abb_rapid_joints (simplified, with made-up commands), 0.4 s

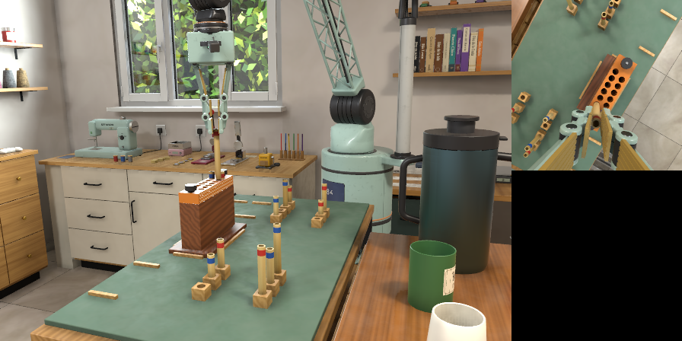R joints -16 28 94 0 58 -42, 770 208 330, -1 0 -100, 85 -53 -1, 14. Torso joints 175. Base. Camera 1356 1271 453, -54 -81 -20, -83 56 -3
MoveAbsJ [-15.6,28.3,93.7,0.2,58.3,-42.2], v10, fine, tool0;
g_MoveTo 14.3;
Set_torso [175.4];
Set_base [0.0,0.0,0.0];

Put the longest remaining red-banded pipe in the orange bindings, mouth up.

MoveAbsJ [-15.6,31.4,98.0,0.1,50.7,-42.1], v200, fine, tool0;
g_MoveTo 7.6;
Set_base [-0.1,0.2,0.0];
